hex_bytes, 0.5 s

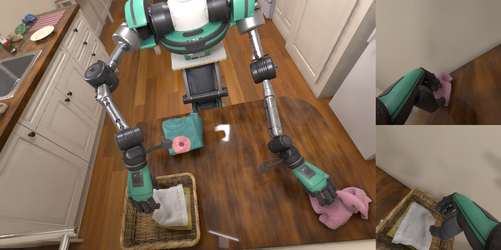R -229 592 135, 0 100 -5, 6 -5 -100, 40, tips 15 19 124, 21 75 126, 4 74 125, -13 75 122, -28 77 110. L 300 745 137, 38 84 -39, -39 52 76, 23, tips 15 -28 124, 21 -66 126, 4 -66 125, -13 -66 122, -27 -69 110. Base. Camera 1556, -17 82 55, 98 20 0

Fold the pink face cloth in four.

80080080080080080095680080080080080080080080080080080080080080080081682F841800800800C25800800800800800800800800800800800800800800800800800800
